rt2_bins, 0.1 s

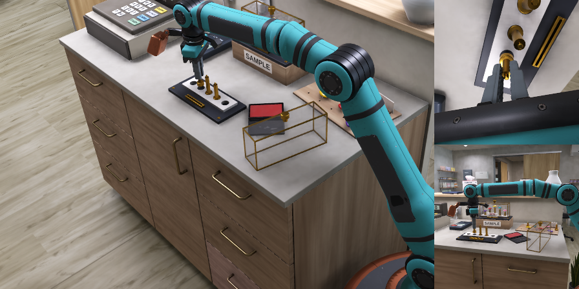R 769 511 935, 0 0 -100, -87 50 0, 11. Base. Camera -875 661 1971, 77 -8 -63, -19 -98 -10

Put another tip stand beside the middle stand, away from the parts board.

0 128 128 124 128 128 128 255 128 128 128
